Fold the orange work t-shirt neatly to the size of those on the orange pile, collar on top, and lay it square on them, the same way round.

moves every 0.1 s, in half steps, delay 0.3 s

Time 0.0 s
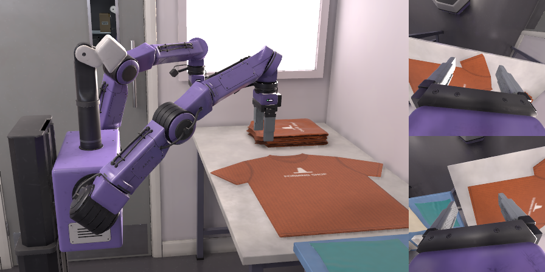C518 R547609581500600500484500599094e484587537 L496615678500600499484501599094e437565619

hold
B500500504
B500500513
B500500526
L497500502 B500500540
R498500504 B500500551
R498500504 L495500503 B500500561
R498500504 B500500568
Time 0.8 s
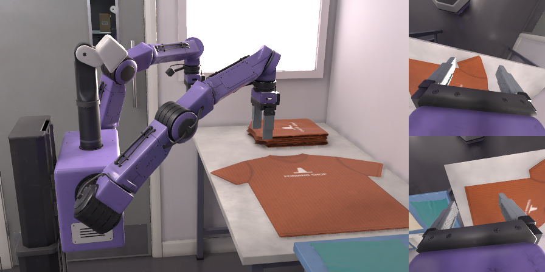C518 R546609588500600500479500598094e485587540 L490615682500600499479501598094e435565620

B500500574
L498500501 B500500577
R498498501 B500500578
B500500576
B500500571
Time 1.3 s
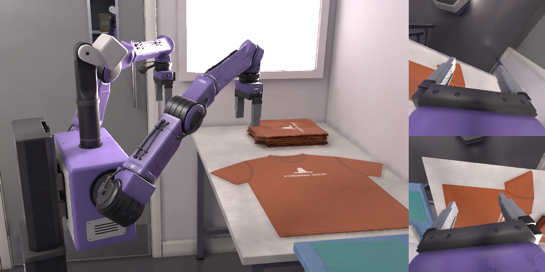C518 R537609621500600500456500590094e489587558 L459615699500600499456501590094e422565624

B500500565
B500500557
B500500547
R503500498 L502500499 B500500535
L503500498 B500500522
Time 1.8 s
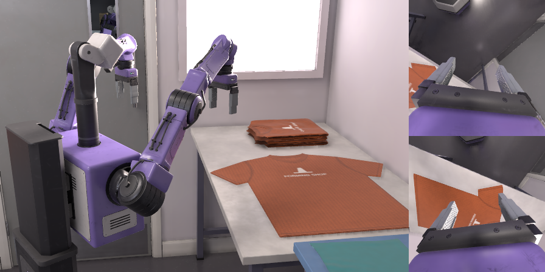C518 R518609653500600500434500575094e488587580 L423615707501600499434501575094e406565626

B501500509
R505500497 L506498498 B505500501
R503500498 B514500499
B526500499
B537500499
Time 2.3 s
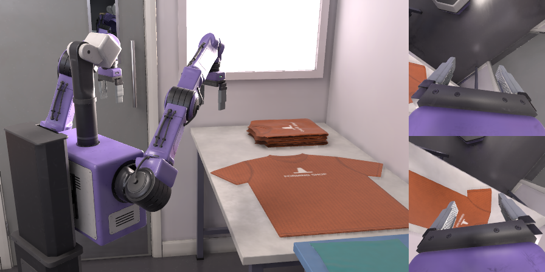C518 R509609663500600500427500568094e486587589 L410615708501600500427501569094e399565625

B545500500
B553500500
B559500500
B564500499
B567500499
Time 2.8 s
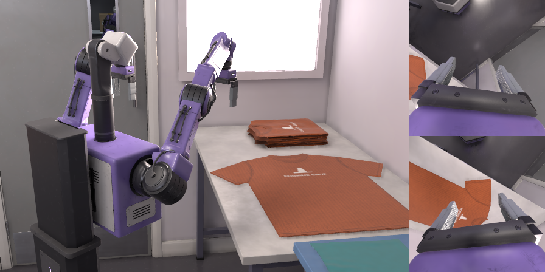C518 R520609673500600500427500569094e497587600 L421615719501600500427501569094e410565636

B569500499
B568500500
B566500500
B562500500
B556500499
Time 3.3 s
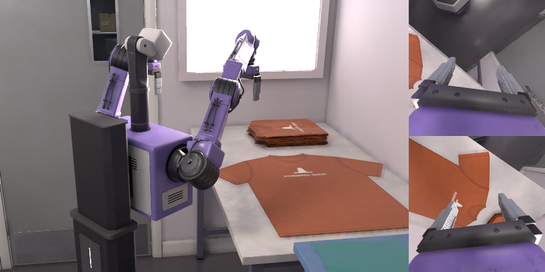C518 R546609701500600500427500569094e520587624 L447615747501600500428501569094e433565661

B548500499
B539500500
B530500500
B519500500
B508500500
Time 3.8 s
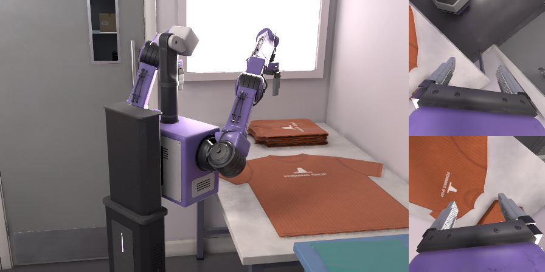C518 R566609721500600500427500569094e542587647 L467615767500600499428501569094e455565684

B501500495
B500500484
B500500470
R506502498 L506502501 B500500458
L507502500 B500500448
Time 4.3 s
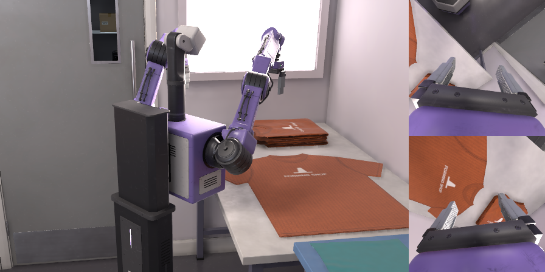C518 R572609726500600500428500569094e548587653 L473615773501600499428501570094e461565690

B500500439
R499498496 L500498497 B500500432
L502498499 B500500426
R503500498 B500500423
B500500421
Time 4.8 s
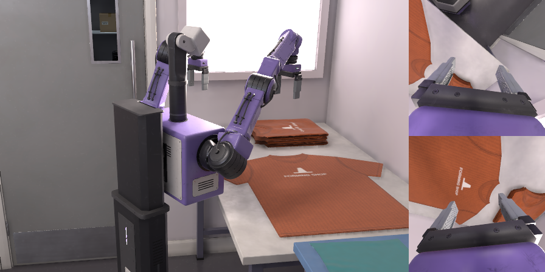C518 R586609709500600500440500580094e550586640 L496615771501600499440501580094e471565691

B500500422
B500500425
B500500431
B500500438
B500500447
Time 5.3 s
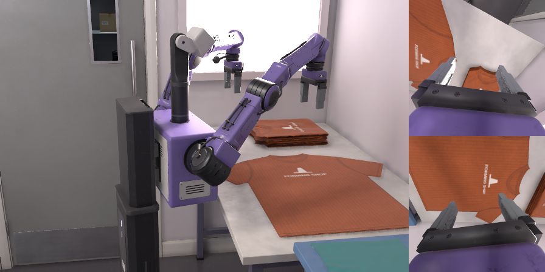C518 R605609669500600500467500594094e549586617 L538615756500600499468501595094e488565689

R498500504 L498500501 B500500457
B500500469
L497500502 B500500482
hold
R498500504 L495500503
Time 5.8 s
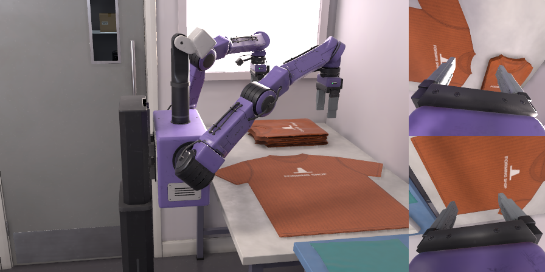C518 R609609642500600500487500599094e544586600 L561615740500600499487501599094e499565683

R500500503 L497500502
hold
hold
hold
hold
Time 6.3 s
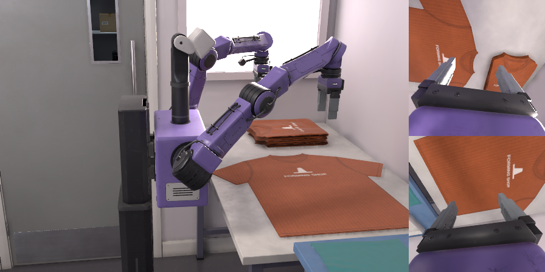C518 R609609640500600500489500599094e543586598 L563615739500600499489501599094e501565682

R498504494500496500500 L499506498500504500500
R495508486500492500500 L500510497500508500500
R492514474500484500500 L501518494500514500500e503502490
R489520464500478500495 L501524492500520500495e505504489
R487526453500472500500 L502534489500526500500e504504488
R484532446500468500492 L504540488500530500493e502504489
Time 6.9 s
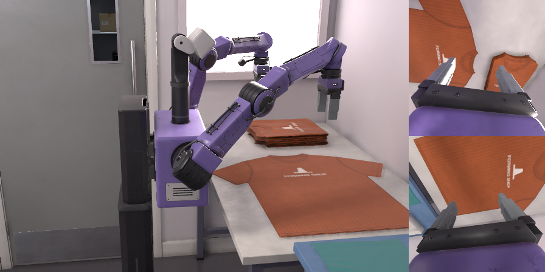C518 R609610639500600500488500599094e543585597 L563615739500600499490501600094e501565682

R481538438500462500500 L505548487500536500500e502502489
R479544432500458500500 L504554485500540500496e501502492
R476548428500454500496 L504558485500544500500e501502492
R477552426500452500493 L504558485500546500497
R477552426500452500500 L504558485502546499500
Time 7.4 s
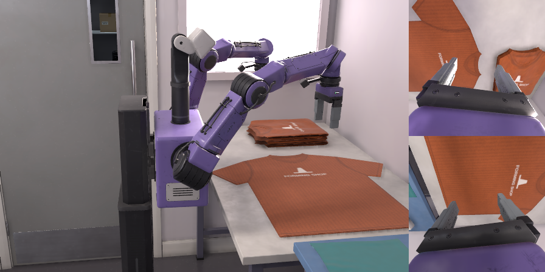C518 R606616629500600500468500595086e536575587 L563623737500600499509501600086e501566680

R478554427500452500497 L502558486502544499497
R476554428500454500500 L502560486502544499500
R478554430500454500496 L504560488500544500496
R478556430500454500500 L504560488500544500500
R479558432500452500496 L505560489500544500497
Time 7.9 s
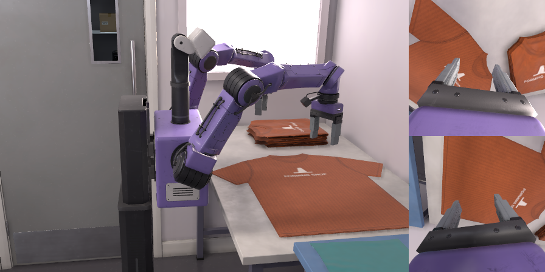C518 R602626614500600500438500579076e530570571 L564635733500600499540501592076e502566680

R480562433498452501500 L502560489500546500500e510502507
R479564436498452501497 L503560490500546500496e511502509
R481566438498454501500 L503560490500544500500
R479566439500454500497 L501560492500544500497
R480568441500454500500e499536425 L501560492502544499500
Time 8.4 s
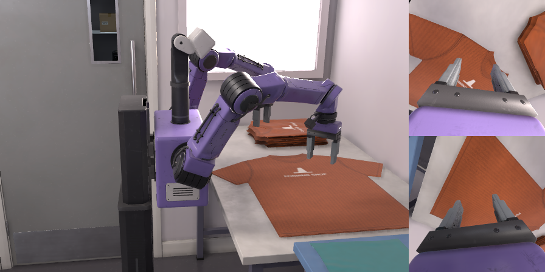C518 R597638600500600501416500554068e527572555 L565647731500600499567501574069e503566682

R481570445500454500497e500540427 L500560493502544499497
R482574447500452500500 L503560493502544499500
R483578451500452500496 L503560493500544500496
R485580454499452498500 L502562496500546500500
R487580460499456498500 L500560497500544500500
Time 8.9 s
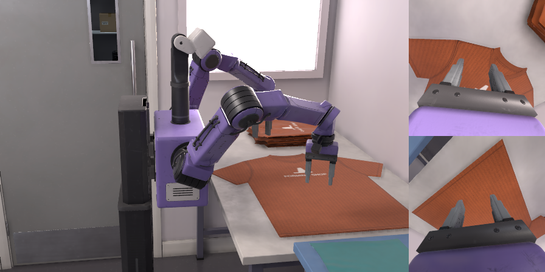C518 R593652587500600500403500523059e527578539 L566660729500600500587500549059e505566685

R488576469500466500500 L500556497500534500500
R490572475500476500496 L500550497500522500496
R492564481e511532478 L502544499502512499500
R494556487 L500538500
R494544492 L499530498e517508500
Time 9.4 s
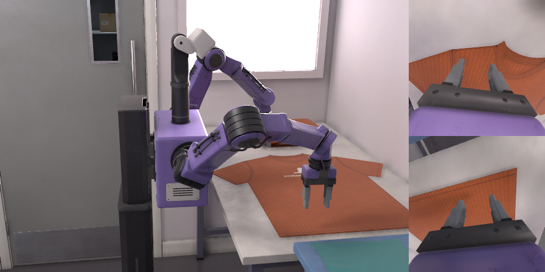C518 R590668578500600500400500491055e528587528 L566673728500600500598500520055e510567692

R497532495 L499522498500500500500
R498518497 L500512500
hold
hold
R500500500
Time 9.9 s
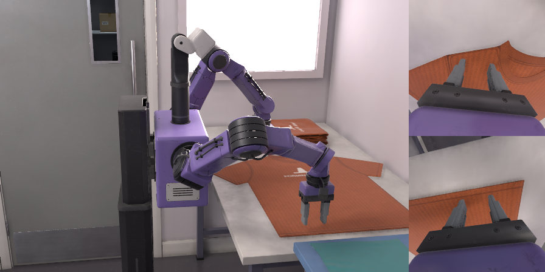C518 R589680576500600500401500485051e530592525 L566680728500600500599500515051e514569694

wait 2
R500506500 L498506501
R499518498 L497516502
R500526497 L495526503
R500530497 L495528503
R502524499 L497524502
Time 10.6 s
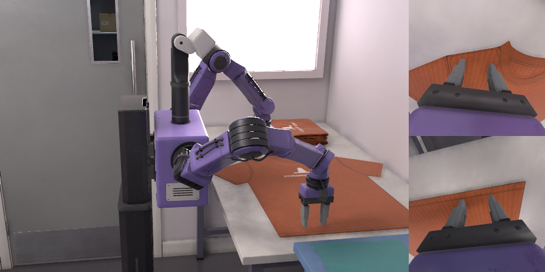C518 R589681575500600500401500485051e531592525 L566681728500600500599500515051e514569694

R499518498 L497518502
R500512500 L498510501
R500508500500500500497 L500508500
R500506500 L500506500500500500497
L500506500500500500509
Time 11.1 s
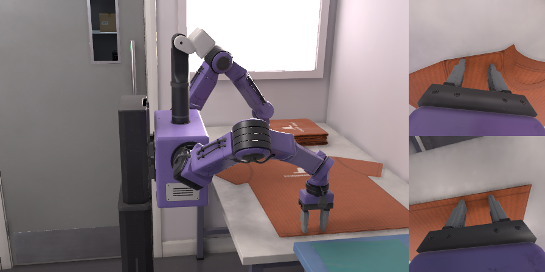C518 R589686575500600500401500485051e532594525 L565686728500600500599500515051e517571696

hold
R500504500
hold
R500504500500500500503 L500504500
hold
R500506500500500500497
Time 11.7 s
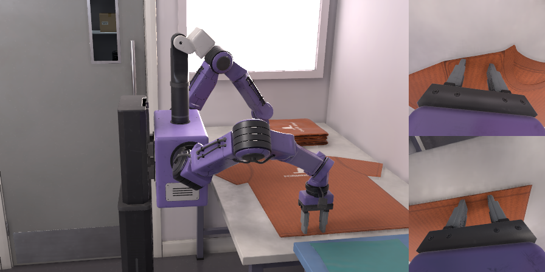C518 R589686575500600500401500485049e533594525 L565687728500600500599500515050e517571697

hold
hold
hold
hold
R500504500500500500497 L500504500500500500496
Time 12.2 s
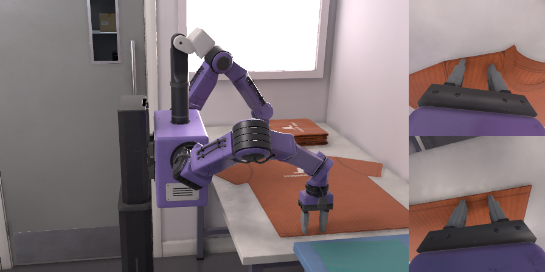C518 R589686575500600500401500485049e533594525 L565687728500600500599500515050e517571697

hold
hold
R500506500 L500506500
R500506500500500500496 L500506500501500502495
L500504500
R502504499500500500497
